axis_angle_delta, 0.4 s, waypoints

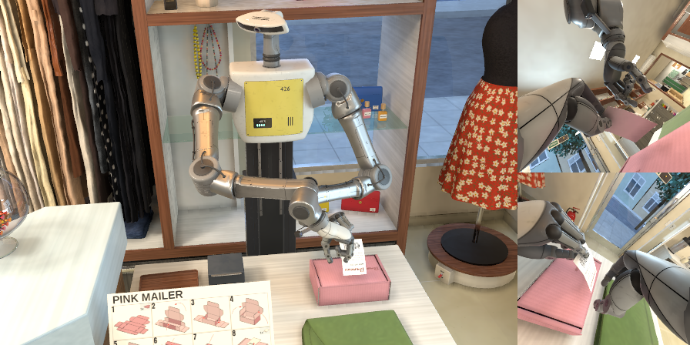R 642 135 168, 1 1 -100, 12 99 1, 18, tips 15 27 134, 17 74 135, 7 47 80, -11 44 71. L 569 190 174, 77 51 -38, -42 -5 -91, 0, tips 18 -44 133, 18 -55 135, 7 -48 68, -11 -46 60. Base. Camera 1902 -201 1118, -89 7 -45, 9 100 -3

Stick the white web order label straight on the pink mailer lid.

right position: 0.1 0.7 -0.2; rotation: -0.25 0.14 0.96 2.1; gripper: 1.8; thumb: -0.1 0.0 0.0; index: 0.0 0.0 0.0; middle: 0.0 0.0 0.1; ring: 0.0 0.0 0.0
left position: -0.2 0.1 -0.2; rotation: 0.28 0.15 0.95 2.1; thumb: 0.6 -1.4 -0.5; index: 0.3 1.4 -0.6; middle: 0.0 0.0 0.0; ring: 0.0 0.1 0.1
base: 0.0 0.0 0.0
